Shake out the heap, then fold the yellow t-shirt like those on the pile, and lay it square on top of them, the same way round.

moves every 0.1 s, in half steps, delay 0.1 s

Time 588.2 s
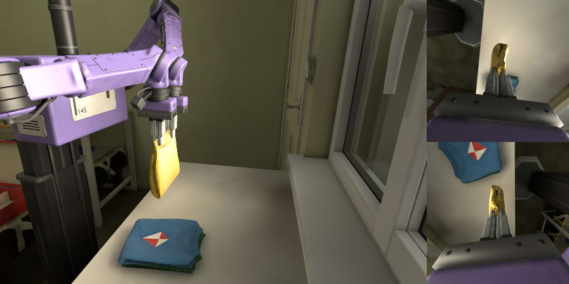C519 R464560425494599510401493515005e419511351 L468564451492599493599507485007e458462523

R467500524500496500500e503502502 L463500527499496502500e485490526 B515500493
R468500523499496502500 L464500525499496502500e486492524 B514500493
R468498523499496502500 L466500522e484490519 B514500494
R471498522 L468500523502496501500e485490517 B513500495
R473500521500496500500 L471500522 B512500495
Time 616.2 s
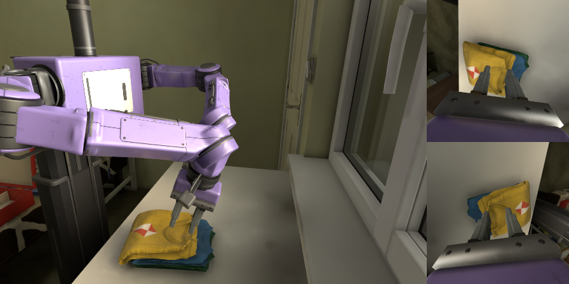C519 R488594374463592512408462506034e431521344 L490593404462592494593537494034e499522488

R553530497501500522500 L552532499500500523500
R532520498 L531520500
hold
hold
hold
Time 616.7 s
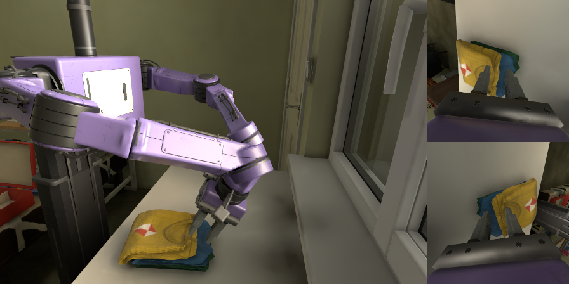C519 R495598374454588512412453506034e441525354 L497598404453588494588547494034e497529484

hold
hold
R496502500500500496508 L495502497500500496507
R490504501499500490500 L488504493501500491500
R483508501498500485500 L478508489500500484500
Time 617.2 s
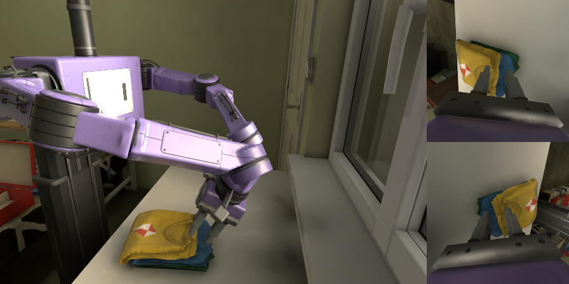C519 R495598374456589512411455506034e440524353 L496598403454589494589545494041e497528484

R478512501499500478500e451500454 L473512486499500478500
R478518501498500476500e447506452 L472518488497500475500e503486502
R481522500499500474500e445510456 L476522490497500475500e503488507
R486526501498500476500 L482524494498500476500e502494501
R487528502499500478500 L488526497498500480500
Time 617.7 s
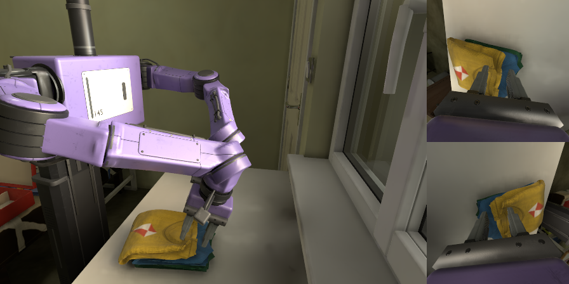C519 R491602374470595511405469506042e430525344 L492602401469595493595531494041e498525484

R490532501500500481500 L489532498499500483500
R493534500500500484500 L493536500498500485500
R496534500500500488500 L496534500498500487500
R497530501499500490500 L497530501499500490500
hold
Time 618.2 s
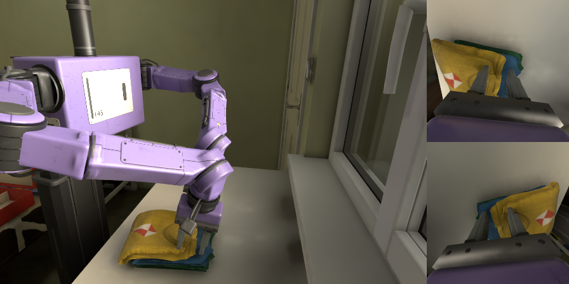C519 R489608374480597510402479507042e425528341 L490608401479597493598520493041e497526484

hold
hold
hold
R500502500500500500494 L500502500500500500494
hold
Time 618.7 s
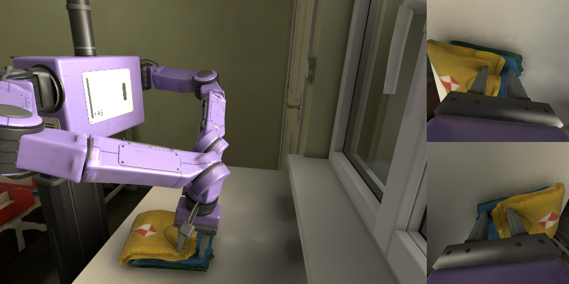C519 R489609374482598510402481507036e425528341 L490609401480598493598519493035e497526483

R502500501500500500494 L502500501500500500494
R504500500 L504498500
R507500500500500500494 L507498500500500500494
R507498500 L507498500
R507498500500500500494 L507498500500500500494
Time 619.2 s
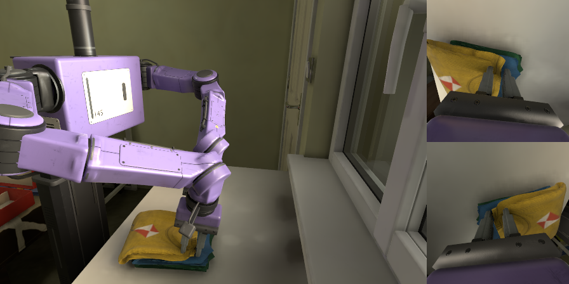C519 R490609374482598510402481506024e426528341 L491609401480598493598519493023e497526483

hold
R504498500500500500494 L504498500500500500494
hold
R503500499500500500496 L503500499501500498496
hold
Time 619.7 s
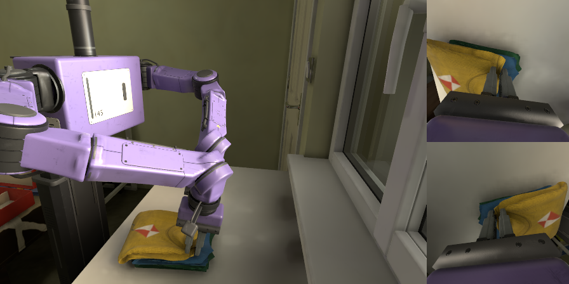C519 R491609374482598510402481506008e426528341 L491609401480598493598519493006e497526483

R500500500500500500497 L500500500500500500497
L500500500500500500500
hold
hold
R500502500500500500497
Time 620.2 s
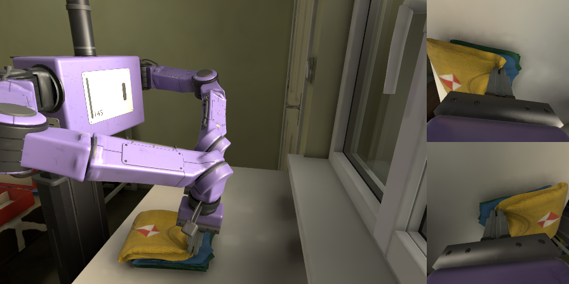C519 R491609374482598510402481506003e426528341 L491608401480598493598519493003e497525483

R500498500 L502502501500500500500
R503494499500500504500 L504498500501500503500
R505492499499500509504 L507494500500500507500
R510490499502500513500 L510492499500500512500
R514492499502500515500 L513492501500500516500
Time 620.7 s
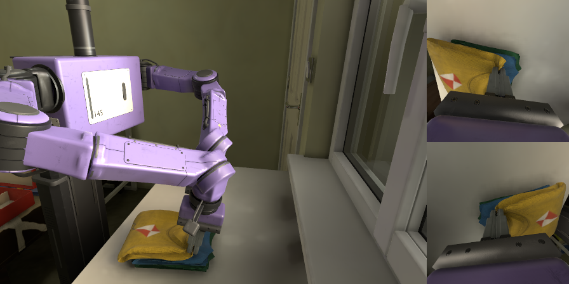C519 R491608374478597510403477506003e428527343 L492607401477597493597522494003e497526483

R516494500501500517500 L516494500501500517500
R518496501501500517500 L519496500501500517500
R521496501500500516500 L521498501501500517500
R521498501501500514500 L522498502501500514500
R520498502500500512500 L522498502500500512500
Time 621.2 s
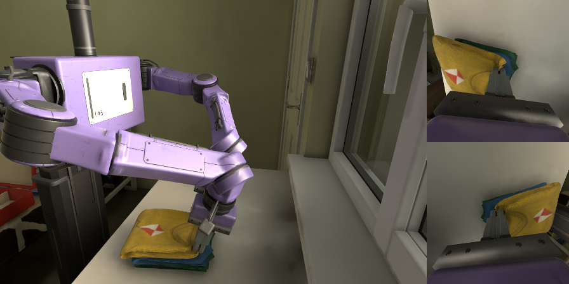C519 R495607374467594511406466506003e436528349 L496607401466594494594534494003e496530482

R515498502501500510500 L515498502501500510500
L509500501
hold
hold
hold
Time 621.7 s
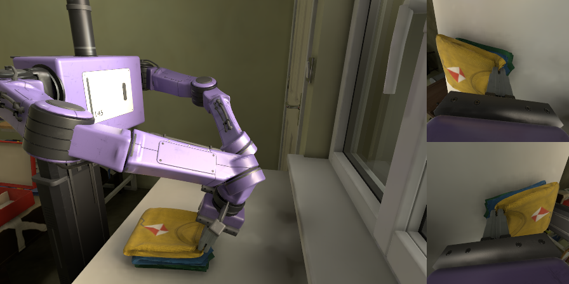C519 R497607374463592512408462506003e439528352 L498607401462592494592538494003e495531481

hold
R503500499499500502500 L503500499499500502500
R505500499500500504500 L504500500500500504500
R510502499499500509500 L507500500500500507500
R514502499500500512500 L510500499501500510500
R515502498501500514500 L511500497502500513500
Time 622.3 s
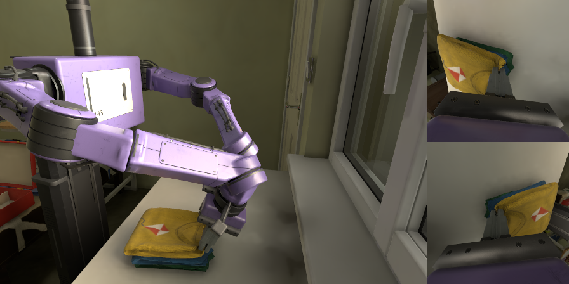C519 R498607374461591511409460506003e442529355 L498606401460591494591540494003e494532480

R515500498501500514500 L511500497501500514500
R513500498502500513500 L508500498502500513500
R510500499 L505502499501500510500
R507500500500500504500
L502500501
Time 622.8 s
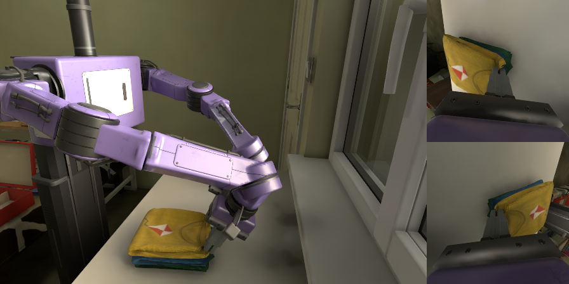C519 R500607373453588512412452506003e447532363 L500607400452588495588548494003e491535476

L500500500499500502500
hold
hold
hold
R499500502500500500513 L500500500500500500513
